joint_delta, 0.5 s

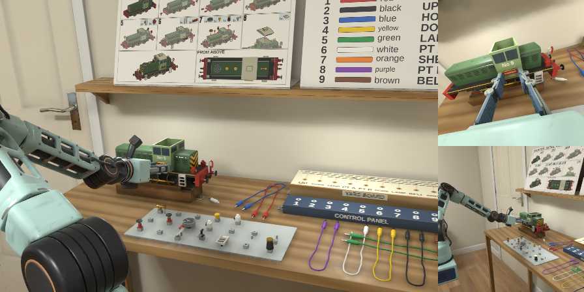R joints -73 62 -56 104 29 -22 31, 703 265 917, 95 0 -31, -1 -100 -1, 37. Torso joints 273. Base. Camera -379 -390 1376, 88 37 -31, 37 -93 -5

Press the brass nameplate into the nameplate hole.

R491496499511503500498491 B500500500
